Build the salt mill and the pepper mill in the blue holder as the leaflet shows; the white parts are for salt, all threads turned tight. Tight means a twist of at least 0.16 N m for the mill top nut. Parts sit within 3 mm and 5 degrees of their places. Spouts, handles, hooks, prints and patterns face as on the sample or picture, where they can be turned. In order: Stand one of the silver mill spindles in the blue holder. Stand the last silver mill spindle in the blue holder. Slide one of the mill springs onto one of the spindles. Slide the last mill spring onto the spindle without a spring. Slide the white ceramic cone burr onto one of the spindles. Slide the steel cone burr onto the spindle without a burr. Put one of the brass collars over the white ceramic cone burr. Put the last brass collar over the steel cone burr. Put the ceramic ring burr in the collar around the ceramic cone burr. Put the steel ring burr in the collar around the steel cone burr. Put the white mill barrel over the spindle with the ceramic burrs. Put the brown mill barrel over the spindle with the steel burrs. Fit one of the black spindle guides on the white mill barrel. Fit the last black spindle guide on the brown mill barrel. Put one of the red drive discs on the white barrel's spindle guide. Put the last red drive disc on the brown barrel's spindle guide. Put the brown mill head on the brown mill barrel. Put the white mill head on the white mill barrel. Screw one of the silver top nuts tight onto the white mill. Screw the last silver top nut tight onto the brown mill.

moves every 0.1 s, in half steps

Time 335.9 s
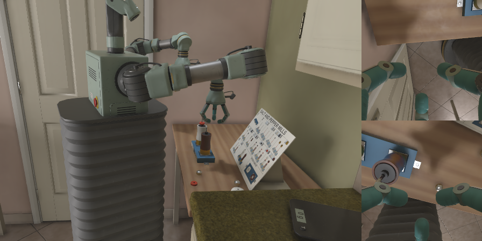C519 R545600527501600500485500401037t500473633i523513633m477513633e559526460 L510575623500600500549500413044t500530646i526485647m474485646e443530640

B506510427
B505509432
B504507440
B504506450
B503505463
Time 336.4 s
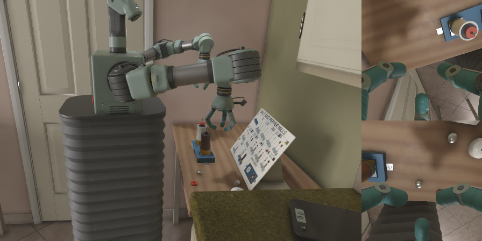C519 R549600506501600500463500407037t500473633i523513633m477513633e547526437 L537575608500600500527500404044t500530646i526485647m474485646e476530640

B502504475
B501502488
B500503492
B498508485
B497516471
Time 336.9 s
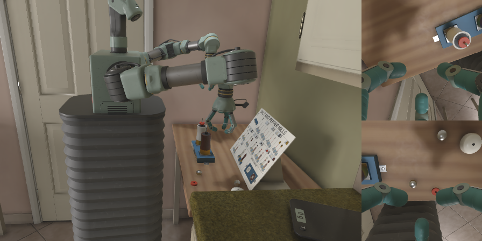C519 R549600501501600500457500410037t500473633i523513633m477513633e542526433 L544574603500600500521500402044t500530646i526485647m474485646e484530639

B496524457
B495531446
B495537437
B495540430
B495543424
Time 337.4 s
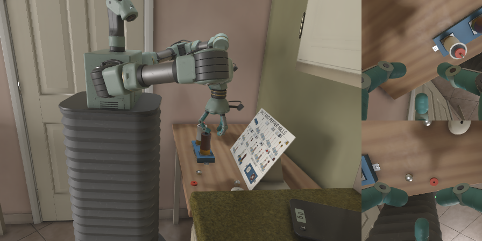C519 R541600494501600500439500420037t500473633i523513633m477513633e520526429 L556574596500600500501500400044t500530646i526485647m474485646e505530643

B494544422
B495543423
B495541426
B495538431
B495534439
